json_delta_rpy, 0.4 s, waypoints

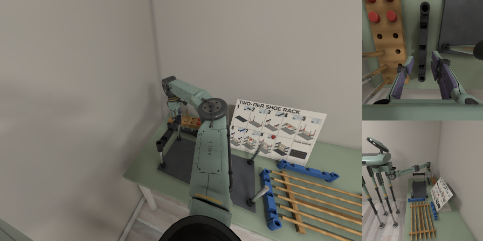R 819 259 116, 1 -20 -98, -100 -1 0, 42. Base. Camera 236 29 624, 72 26 -64, 34 -94 0

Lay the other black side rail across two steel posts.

{"arm": {"position": {"x": -0.6, "y": -25.3, "z": -37.9}, "rotation": {"roll": -0.5, "pitch": 0.3, "yaw": -2.4}}, "base": {"forward": -0.1, "left": 0.0, "turn_left": 0.0}}
